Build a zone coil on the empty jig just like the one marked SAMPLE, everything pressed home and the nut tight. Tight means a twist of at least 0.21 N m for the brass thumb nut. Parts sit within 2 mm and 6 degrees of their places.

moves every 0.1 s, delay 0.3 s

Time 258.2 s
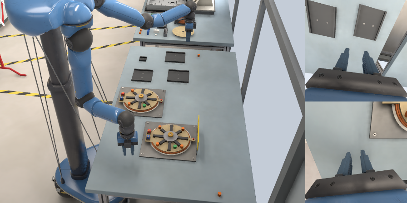C540 R475814516500600501600500507027e418769570 L563782742500600500508500600039e493730706

hold
B500502499
B498506496
B496512492
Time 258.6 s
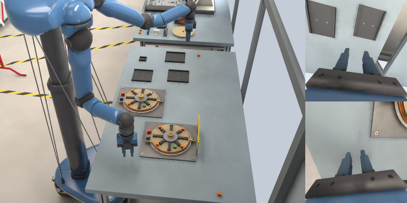C540 R475814516500600500600500507027e418769570 L563782743500600500508500600039e493731706

B494517489
B492523485
B490528481
B489533478
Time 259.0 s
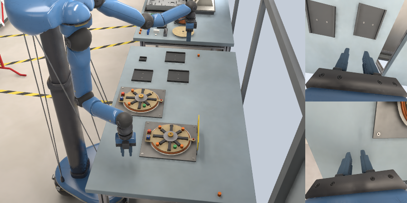C540 R470814519500600500600500504027e416769575 L565782744500600501511500599039e493731709

B488537476
L500500500 B487541473
B486544471
B486546469
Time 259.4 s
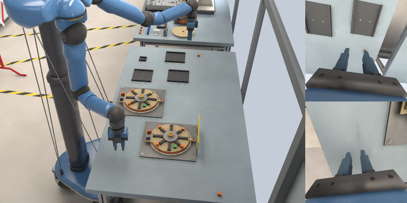C540 R460814529500600500600500498027e408769589 L568782747500600500517500599039e494731717

B485547468
B485548468
B484549468
B485548468
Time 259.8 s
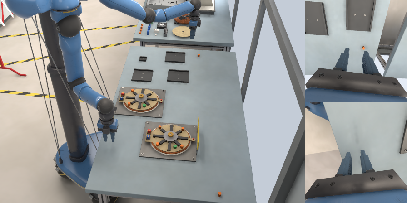C540 R446814545500600500599500489027e400769609 L573782752500600500526500597039e497731728

B485546469
B486545470
B486543472
B488539474
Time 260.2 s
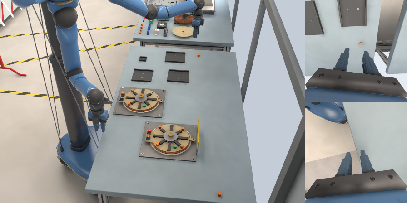C540 R430814565500600500597500478027e393769631 L580782757500600500536500593039e502731740

B489535476
B490530480
B491525483
B493520486
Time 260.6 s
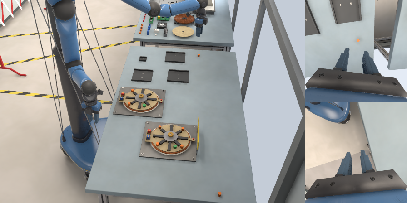C540 R422814579500600500596500471027e389769649 L585782760500600500543500590039e506731750

B495514490
B497509495
hold
hold
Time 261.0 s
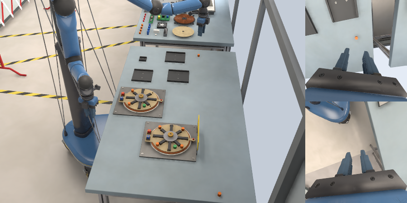C540 R418814587500600500594500467027e387769659 L588782761500600500546500589039e509731754

hold
hold
hold
hold
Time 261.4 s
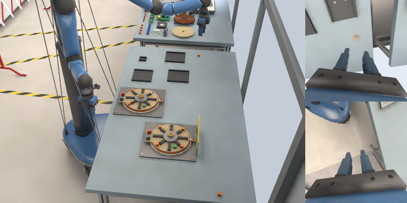C540 R417814588500600500594500467027e387769660 L588782761500600500547500588039e509731755

R500500501
R500504500e500504500 L500504500e500504500
R500510500e500510500 L500510499e500510500
R500516499e500517500 L500516499e500517500
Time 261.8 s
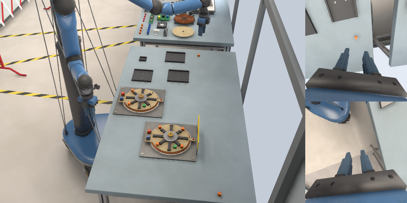C540 R417814588500600500594500467027e387769660 L588782761500600500547500588039e509731755

R500521500e500520500 L500521500e500520500
R500525500e500521501 L500525500e500521500
R500525500e500520501 L500525501e500521500
R500521500e500520500 L500522500e500521500
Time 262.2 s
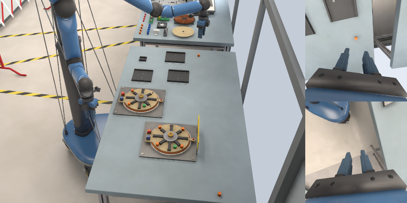C540 R417821588500600500594500467027e387776660 L588789761500600500547500588039e509737755

R499519500e500520500 L500519500e500520500
R499520500e500520500 L500519500e500520500
R500520500e500520500 L500519500e500520500
R500520500e500520500 L500519500e500521500
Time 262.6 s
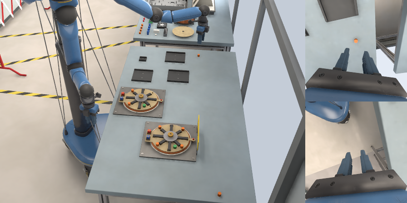C540 R417831588500600500594500467027e387785660 L588800761500600500547500588039e509746755

R500519500e500520500 L500519500e500521500
R500519501e500520500 L499520500e500521500
R500519500e500520500 L499519500e500520500
R500519500e500520500 L500518500e500520500
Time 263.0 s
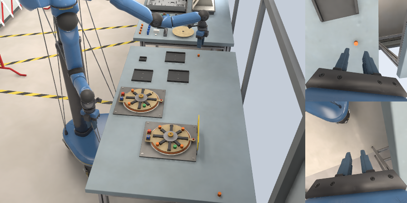C540 R417840588500600500594500467027e387794660 L588808761500600500547500588039e509755755

R500518500e500520500 L500518500e500520500
R500516500e500520500 L500516500e500520500
R500510500e500516499 L500510500e501515500
L500504500
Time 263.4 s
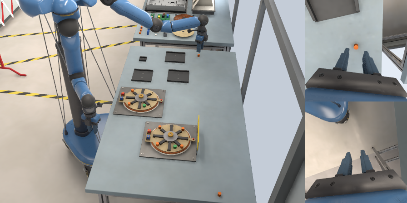C540 R417849588500600500594500467027e387803660 L588817761500600500547500588039e509764755

hold
hold
R499501500
hold
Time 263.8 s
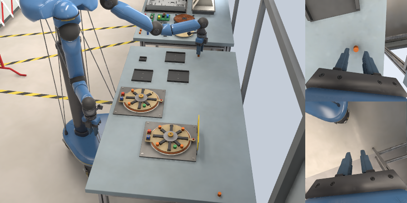C540 R418851588500600500594500467027e387807660 L588820761500600500547500588039e509768755

hold
L498502500
L497503500
hold
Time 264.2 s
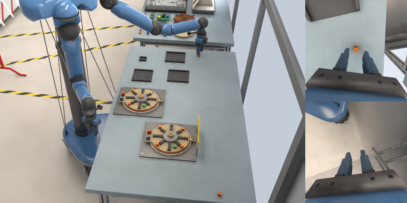C540 R417851588500600500594500467027e387807660 L588820761500600500547500588039e509768755

L499500501
hold
hold
L499505500
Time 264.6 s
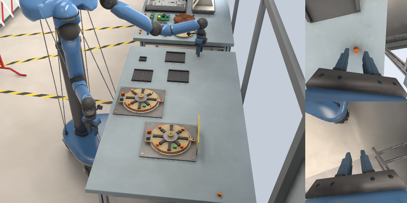C540 R417851588500600500594500467027e387807660 L588820761500600500547500588039e508769755

L499510500
L499512501
L500510501
L500506500
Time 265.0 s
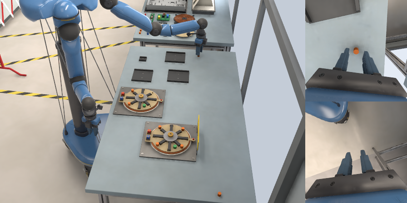C540 R417851588500600500594500467027e387807660 L587823761500600500547500588039e508769755

hold
R500500500
L500500500500500500461
hold
